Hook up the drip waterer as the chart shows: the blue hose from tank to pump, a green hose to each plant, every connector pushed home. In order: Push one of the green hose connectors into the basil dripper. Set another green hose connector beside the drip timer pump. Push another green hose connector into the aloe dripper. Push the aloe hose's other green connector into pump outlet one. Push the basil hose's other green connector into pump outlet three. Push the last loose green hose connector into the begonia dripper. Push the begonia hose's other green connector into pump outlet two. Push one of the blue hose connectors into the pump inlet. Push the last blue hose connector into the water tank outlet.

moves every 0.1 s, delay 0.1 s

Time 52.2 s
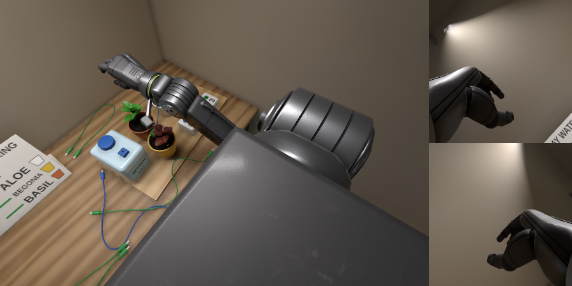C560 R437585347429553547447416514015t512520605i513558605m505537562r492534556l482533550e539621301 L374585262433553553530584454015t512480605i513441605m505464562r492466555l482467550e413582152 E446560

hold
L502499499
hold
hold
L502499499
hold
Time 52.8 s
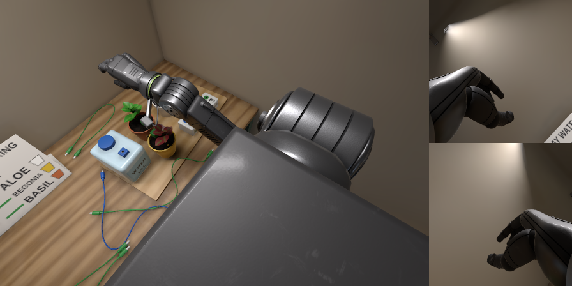C560 R437585347429553547447416514015t512520605i513558605m505537562r492534556l482533550e539621301 L375585262434553553530584454015t512480605i513441605m505464562r492466555l482467550e413582152 E446560

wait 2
R501502500 L501502500
R501508500e499509500 L501508500e500509500
R501516500e499518500 L501516500e500518500
R501525499e500525499 L502525500e500526500
R501531500e501527498 L501530500e501530500
R501532500e502528498 L501532500e502530500
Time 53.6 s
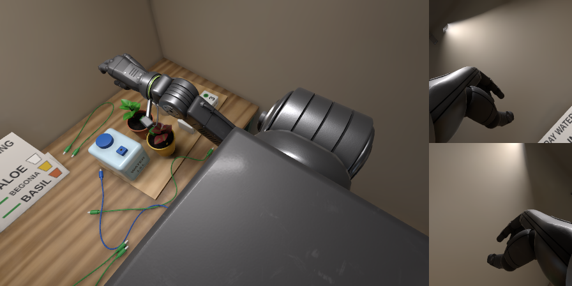C560 R437585347429553547447416514015t512520605i513558605m505537562r492534556l482533550e539621301 L375585262434553553530584454015t512480605i513441605m505464562r492466555l482467550e413582152 E446560

R502530500e501528499 L501530499e501529500
R502527499e500528500 L502527499e500528500
R502527499e500528500 L502527500e500528500
R501527500e499528501 L502526500e500528500
R501528500e499528501 L501527500e500529500
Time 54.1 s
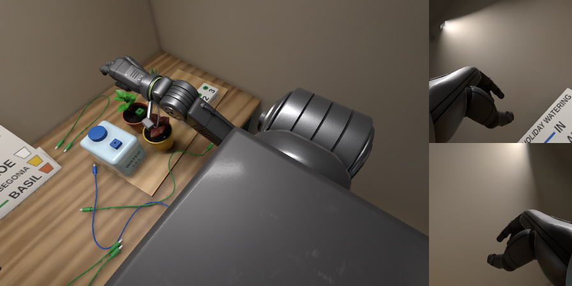C560 R437586347429553547447416514015t512520605i513558605m505537562r492534556l482533550e540621300 L375586262433553553530584454015t512480605i513441605m505464562r492466555l482467550e413582152 E446560

R501527500e499528501 L501527500e500528500
R501525500e499528501 L501526500e500528500
R501521499e497527503 L502522500e498525500
R501514499e497521503 L502514500e498519500
Re497513503
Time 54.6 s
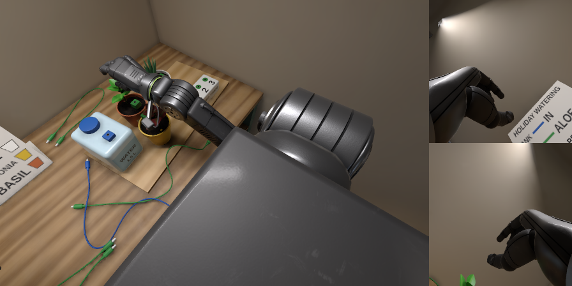C560 R437586347429553547447416514015t512520605i513558605m505537562r492534556l482533550e539621301 L375586262434553553530584454015t512480605i513441605m505464562r492466555l482467550e413582152 E446560

hold
R502501500 L501500499
L501500499
hold
hold
